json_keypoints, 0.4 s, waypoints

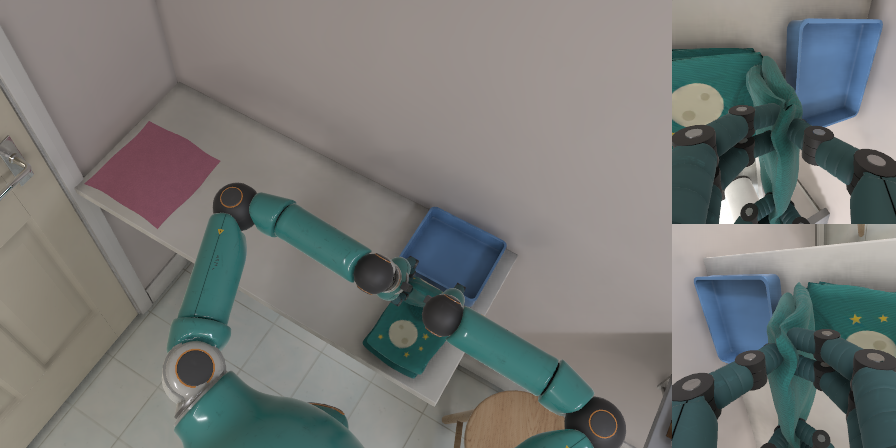R 505 -60 976, 50 8 -86, -87 1 -50, 1, tips 0 -8 142, 12 10 145, -12 10 145. L 505 43 977, 49 -9 -87, 87 0 49, 2, tips 0 10 143, 12 -9 145, -12 -10 145. Base. Camera -110 -183 2280, 43 28 -86, 56 -83 1
{"right": {"points": [445.5, -69.0, 1080.1, 514.5, -59.9, 981.7, 495.9, -59.7, 971.0], "thumb": [0.0, -8.5, 142.2], "index": [11.5, 9.8, 144.6], "middle": [-11.5, 10.2, 144.9]}, "left": {"points": [445.5, 54.1, 1080.4, 514.4, 42.9, 982.1, 494.8, 42.9, 971.0], "thumb": [0.0, 9.8, 143.2], "index": [11.5, -9.4, 144.9], "middle": [-11.5, -10.2, 145.3]}, "base": [0.0, 0.0, 0.000]}

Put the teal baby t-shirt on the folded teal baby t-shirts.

{"right": {"points": [377.4, -66.0, 1021.4, 445.6, -57.0, 922.6, 428.2, -56.8, 912.6], "thumb": [0.0, 14.8, 127.7], "index": [11.5, -10.4, 134.0], "middle": [-11.5, -10.4, 134.3]}, "left": {"points": [378.3, 55.6, 1022.6, 446.0, 44.6, 923.6, 428.6, 44.7, 913.8], "thumb": [0.0, -16.1, 127.5], "index": [11.5, 11.5, 134.2], "middle": [-11.5, 11.3, 133.6]}, "base": [0.1, 0.1, 0.000]}
